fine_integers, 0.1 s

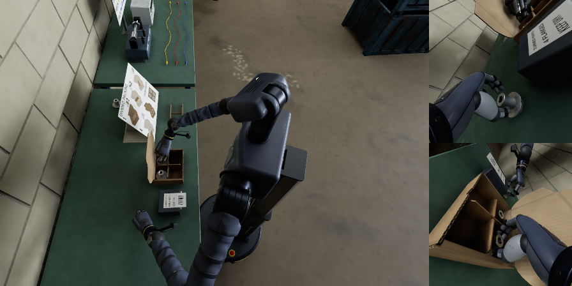R 508 -67 49, 32 21 -92, -17 97 16, 25, tips 15 27 124, 24 68 125, 6 65 125, -10 42 56, -22 42 51. L 451 291 44, 36 1 -93, -71 65 -27, 40, tips 15 -20 125, 24 -75 125, 7 -75 125, -10 -40 66, -22 -39 59. Base. Camera 98 477 1284, 10 -51 -85, -95 -30 7
50760,-6665,4922,-2058,27789,2648,2459,1461,2659,12420,2382,6776,12512,610,6462,12537,-992,4240,5600,-2189,4213,5060,45054,29116,4350,-11674,25440,-2043,4044,1514,-1984,12469,2357,-7515,12534,670,-7541,12538,-1015,-3996,6588,-2166,-3930,5923,0,0,0

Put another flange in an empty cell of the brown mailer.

50759,-6693,4968,-2056,27786,2653,2712,1461,2459,12420,2382,6976,12512,510,6661,12537,-1043,4191,5668,-2138,4173,5091,45044,29089,4391,-11673,25439,-2045,2118,1549,-2892,12459,2357,-6315,12534,670,-6341,12538,-1020,-3987,6582,-2139,-3941,5926,-8,-1,-2
